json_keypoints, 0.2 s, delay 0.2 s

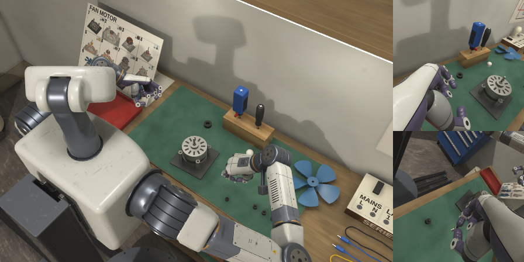R 413 -191 893, 7 10 -99, -38 92 7, 0, tips 17 36 106, 19 55 107, 7 44 65, -10 42 58, -22 41 52. L 453 209 982, -24 -66 -71, -94 34 0, 22, tips 16 -21 106, 17 -72 108, 7 -43 74, -10 -40 66, -21 -39 60. Base. Camera -198 -523 2085, 47 38 -80, 60 -80 -2
{"right": {"points": [404.1, -202.8, 1011.9, 416.8, -200.0, 892.2, 409.3, -181.5, 893.5], "thumb": [17.4, 35.8, 105.7], "index": [18.8, 54.7, 107.3], "middle": [6.8, 44.4, 64.5], "ring": [-10.4, 41.6, 57.8], "little": [-21.8, 41.4, 52.1]}, "left": {"points": [482.4, 288.6, 1067.6, 433.7, 216.2, 982.5, 473.1, 202.0, 982.4], "thumb": [16.3, -20.8, 106.2], "index": [16.6, -72.2, 107.6], "middle": [6.7, -43.2, 74.1], "ring": [-9.8, -40.1, 65.8], "little": [-21.1, -38.8, 59.8]}, "base": [0.0, 0.0, 0.000]}

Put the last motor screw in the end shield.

{"right": {"points": [403.3, -99.0, 1018.1, 416.1, -96.0, 898.4, 403.5, -80.5, 899.1], "thumb": [18.4, 39.0, 104.1], "index": [19.8, 52.5, 105.7], "middle": [6.8, 44.5, 64.6], "ring": [-10.6, 41.8, 57.7], "little": [-21.5, 41.4, 51.9]}, "left": {"points": [481.9, 289.0, 1067.5, 433.3, 216.5, 982.5, 472.8, 202.3, 982.4], "index": [16.3, -72.9, 108.1], "middle": [6.7, -43.5, 73.4], "ring": [-9.9, -39.9, 65.7], "little": [-21.6, -38.8, 59.9]}, "base": [0.0, -0.1, 0.000]}
